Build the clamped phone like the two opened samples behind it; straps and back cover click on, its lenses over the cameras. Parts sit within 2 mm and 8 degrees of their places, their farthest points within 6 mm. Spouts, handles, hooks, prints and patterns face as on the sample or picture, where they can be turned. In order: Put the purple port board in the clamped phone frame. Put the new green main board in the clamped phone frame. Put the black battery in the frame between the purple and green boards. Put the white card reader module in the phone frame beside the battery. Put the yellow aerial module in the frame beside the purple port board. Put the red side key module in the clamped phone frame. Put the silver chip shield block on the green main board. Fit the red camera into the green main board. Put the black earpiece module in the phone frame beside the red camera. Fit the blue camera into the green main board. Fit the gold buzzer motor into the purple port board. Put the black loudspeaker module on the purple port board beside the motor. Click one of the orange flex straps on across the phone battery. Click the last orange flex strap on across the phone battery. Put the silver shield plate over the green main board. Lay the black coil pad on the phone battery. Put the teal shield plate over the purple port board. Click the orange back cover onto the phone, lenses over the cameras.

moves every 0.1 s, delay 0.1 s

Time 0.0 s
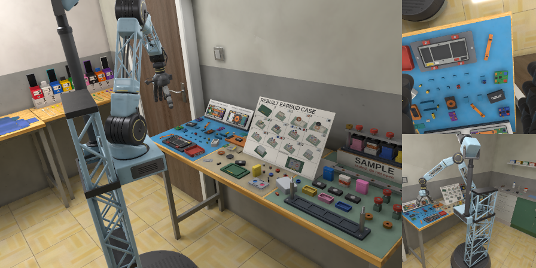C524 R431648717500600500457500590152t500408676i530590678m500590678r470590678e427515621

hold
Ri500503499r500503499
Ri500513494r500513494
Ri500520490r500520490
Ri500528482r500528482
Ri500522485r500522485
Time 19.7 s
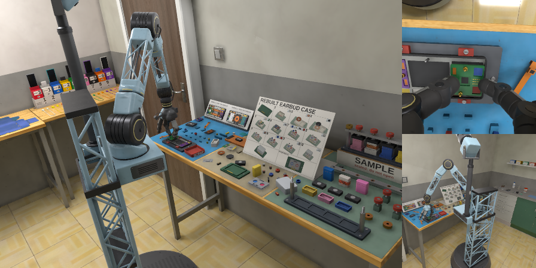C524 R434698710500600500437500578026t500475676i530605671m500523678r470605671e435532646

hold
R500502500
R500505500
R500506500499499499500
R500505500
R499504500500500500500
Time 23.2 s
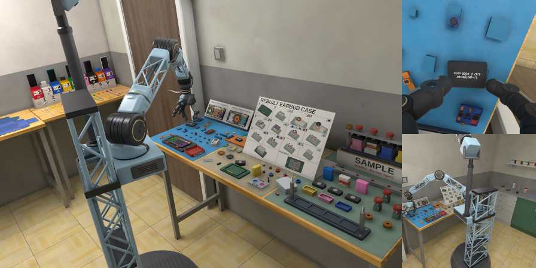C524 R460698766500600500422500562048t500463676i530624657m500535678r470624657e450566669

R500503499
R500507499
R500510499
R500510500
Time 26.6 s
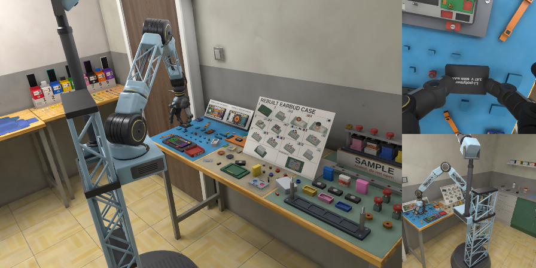C524 R452691732501600501429500570040t500467676i530594676m500531678r470594676e445540650

R485501438499506501500
R486502441499505500500
R488506451499504500500
R491513465498503500500
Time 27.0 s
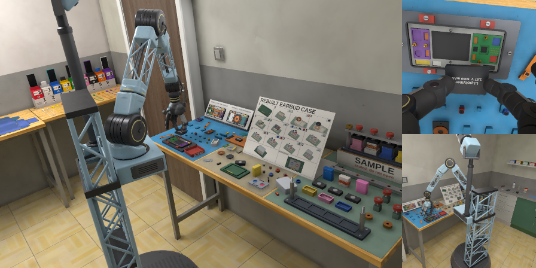C524 R446692707500600501435499576040t500467676i530594677m500531678r470594677e441529639

R495516481
R498513493
R499507498
hold
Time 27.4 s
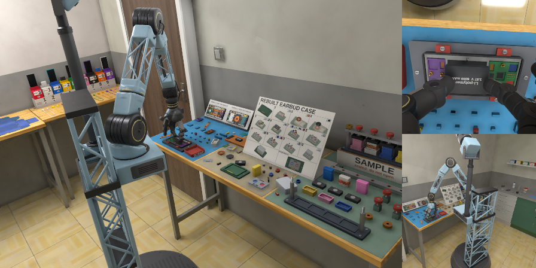C524 R444696698500600500437500577040t500467676i530594677m500531678r470594677e440528638

hold
hold
hold
R500502500
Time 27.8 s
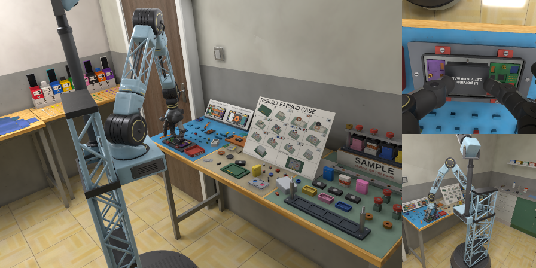C524 R444697697500600499437501577040t500467676i530594677m500531678r470594677e440529639

R501505500501500501500
R501506500
R501506499
R500504499
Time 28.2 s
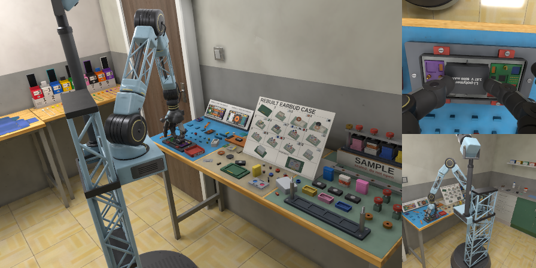C524 R444699698500600500437500577040t500467676i530594677m500531678r470594677e441530640

R500504499
R500503500
hold
hold
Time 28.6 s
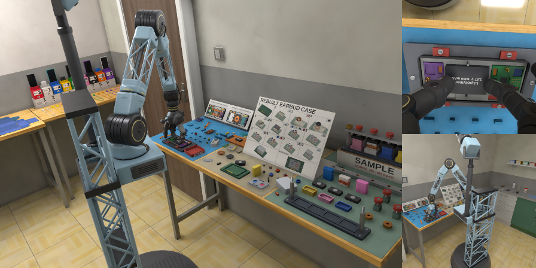C524 R444701698499600500437499577040t500467676i530594677m500531678r470594677e441531641

hold
Ri500501500m500491498r500501500
Rt500504499i500508496m500494498r500508496
Rt500499500i500518490m500499500r500518490
Rt500497500i500528482m500503500r500528482
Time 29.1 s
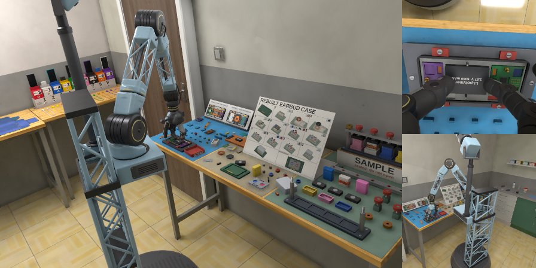C524 R444701698500600500437499577040t500467676i530598675m500531678r470598675e441531641

Rt500496500
Rt500497500
Ri500505496r500505496
R500498500
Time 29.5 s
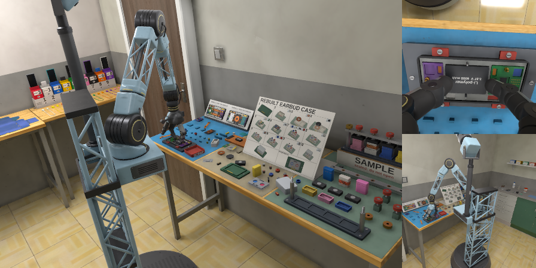C524 R444701698500600500437499577046t500464676i530622660m500533678r470622660e441531641

R500494500
R500486500e495492492
R500481499
R500483499
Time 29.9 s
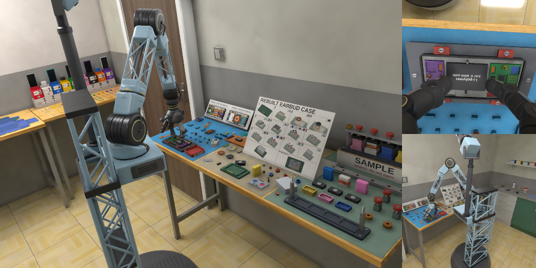C524 R444697698500600500437499578046t500464676i530624657m500534678r470624657e440529639

R500490499
hold
R500498500
hold
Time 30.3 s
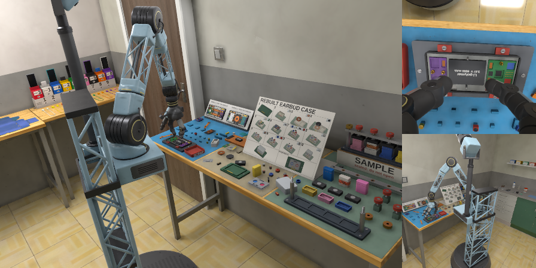C524 R444694697500600500437499577046t500464676i530625657m500534678r470625657e439526636

hold
R500500500
Rt500497501m500503501
Rt500484505m500517504
Rt500463505m500535504
Rt500451501m500544501
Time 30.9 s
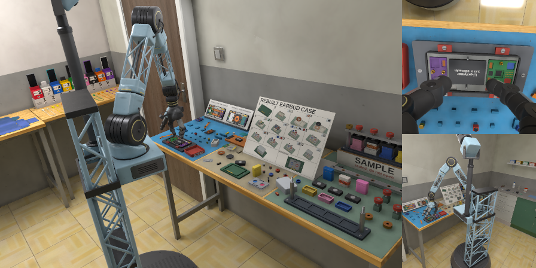C524 R444694697500600500437499577054t500461677i530625657m500538679r470625657e439526636

Rt500456496m500542496
Rt500471494
Rt500486495
hold
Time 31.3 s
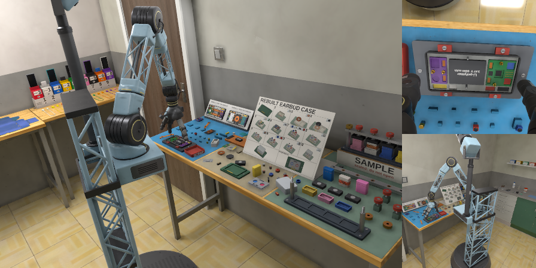C524 R444694697500600500437499577151t500412678i530625657m500587679r470625657e439526636

Rt500498499
R501500500t500502500m500497500
R502500500t500506500m500493500
R506500501t500510500m500490500
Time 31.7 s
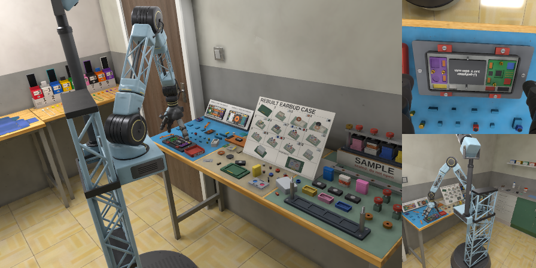C524 R444694697500600500437499577152t500408676i530625657m500590678r470625657e439526636

R512500502500500501500t500511499m500490499
R518500503t500510499m500490499
R523500504500500502500t500508499m500490499
R524499505t500507500m500489500
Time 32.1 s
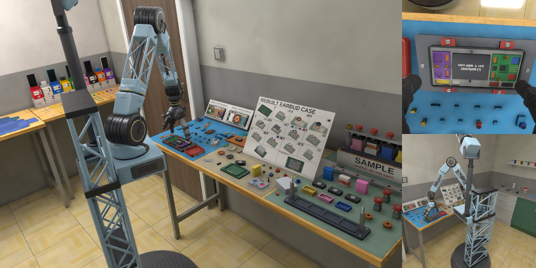C524 R447694698499600500437499577136t500419676i530625657m500578678r470625657e443527636

R525500505499500501500t500506500m500489500
R525500505499500501500t500507500m500489501
R524500505t500507499m500488500
R525500504500500502500t500508500m500488500
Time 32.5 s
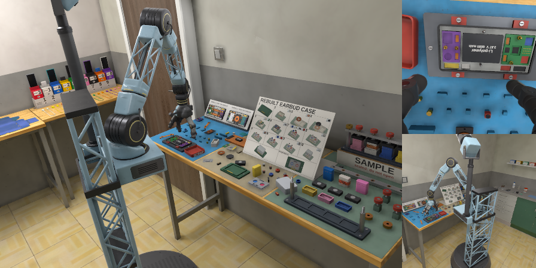C524 R458694700497600499437499577113t500428676i530625657m500564678r470625657e450530635

R524500504t500508500m500488500
R525500505499501502500t500509500m500489498
R525500505t500509500m500489493
R524500505500500501500t500509500m500489488
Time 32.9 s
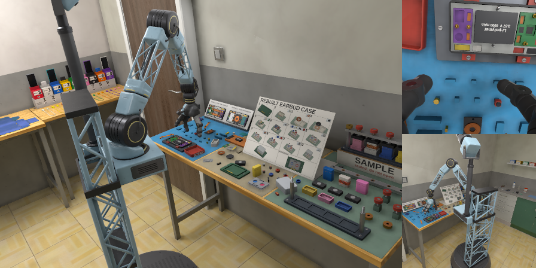C524 R468694702494600498437498578090t500436676i530625657m500550678r470625657e457533635

R525500504500500501500t500509500m500489485
R524499504t500509500m500490489
R525500505500500501500t500509497m500490493
R524500505500500502500t500511492m500489497
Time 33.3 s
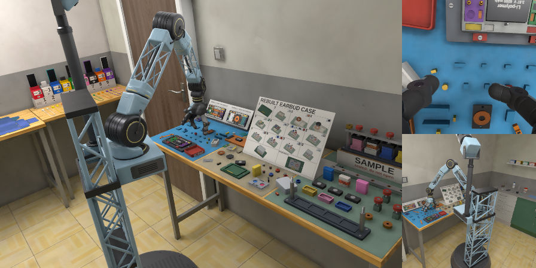C524 R478693704493600498437497578066t500446676i530625657m500535663r470625657e463536634

R525500504499500502500t500511487m500490499
R525500504t500511484m500490500
R524501505500500501500t500510488m500495500
R524500505500500501500t500509493m500495500
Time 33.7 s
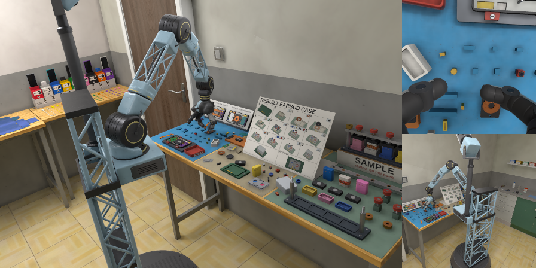C524 R487694706491600497437497578040t500460665i530625657m500523660r470625657e469540634

R525499504500500501500t500508498
R525500504499500501500t500506500
R525500505499500501500t500506501e510511503
R524500505t500506501m500499500e510511503
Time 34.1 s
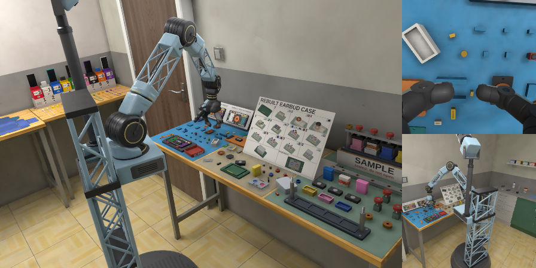C524 R497694708489599496437496578026t500470657i530625657m500519660r470625657e475544634

R524500505500500501500t500505500e511511501
R525500504500501502500t500505500e513512500
R525500504t500505500
R524500505500500501500t500500499m500499500
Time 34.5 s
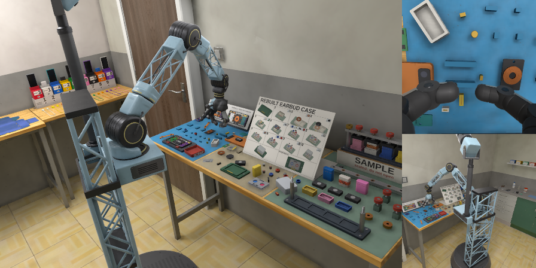C524 R506693710487599496437495578020t500475658i530625657m500518660r470625657e480549635

R524500505500500501500t500501499i500497503m500496499r500497503
R525501504499500501500t500502500i500500499m500500501r500500499
R525500504499500501500t500502500i500499501m500498499r500499501
R523504504500500501500t500502500i500501499m500502500r500501499
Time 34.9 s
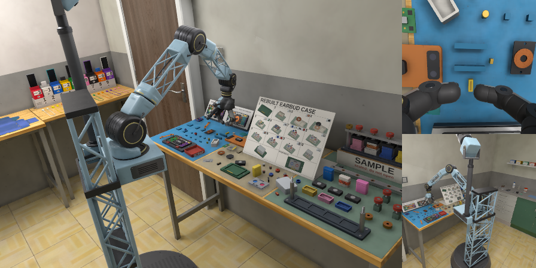C524 R517694713485599495438495578015t500477657i530624658m500516660r470624658e485554635

R523510505500500501500i500504496m500502500r500504496
R520519503t500501500i500503497r500503497
R515525503500500501500i500503497r500503497
R509524501
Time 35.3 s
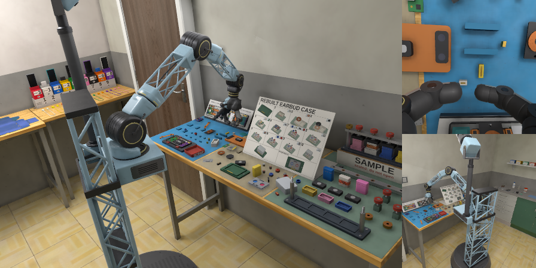C524 R526697714483598494438494578016t500479658i530623659m500518660r470623659e490562637

R504518500
R501509500
hold
hold
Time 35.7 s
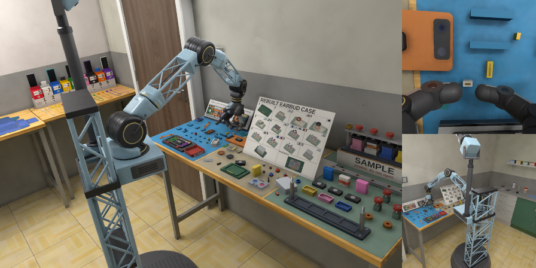C524 R528705715482598494438494578016t500479658i530622659m500518660r470622659e493568639

hold
R500503500500499500500
R501507500
R501510501500498500500
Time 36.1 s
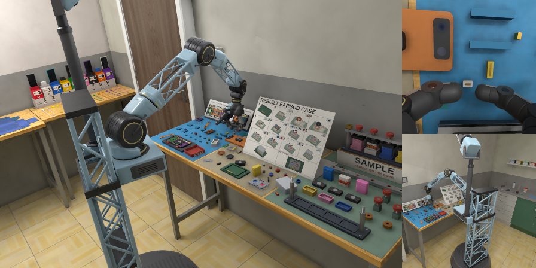C524 R528705715483598494438494578016t500479658i530622659m500518660r470622659e493568639

R501509501
R500507500
R500505499
R500503499
